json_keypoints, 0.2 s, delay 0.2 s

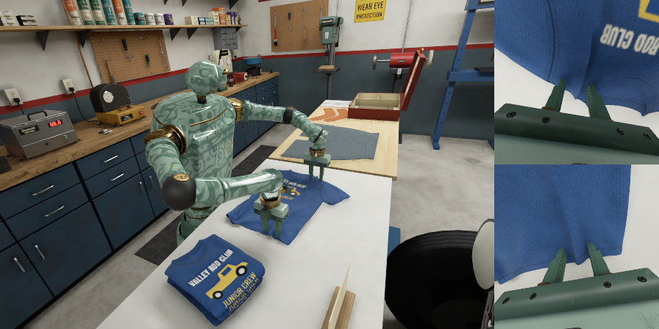R 500 -186 15, 0 0 -100, 99 -13 0, 38. L 547 232 15, 0 -1 -100, -99 12 -1, 36. Base. Camera 790 -806 631, -46 77 -45, 88 47 -8
{"right": {"points": [499.5, -186.4, 134.5, 470.8, -182.3, 14.5, 528.6, -189.8, 14.6]}, "left": {"points": [546.9, 232.9, 134.5, 519.3, 235.1, 14.4, 575.4, 228.5, 14.7]}, "base": [0.0, 0.0, 0.000]}

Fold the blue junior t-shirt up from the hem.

{"right": {"points": [500.3, -186.2, 132.4, 473.6, -182.4, 12.4, 527.0, -189.3, 12.4]}, "left": {"points": [547.1, 233.7, 132.6, 521.9, 235.6, 12.4, 573.5, 229.6, 12.7]}, "base": [0.0, -0.2, 0.000]}
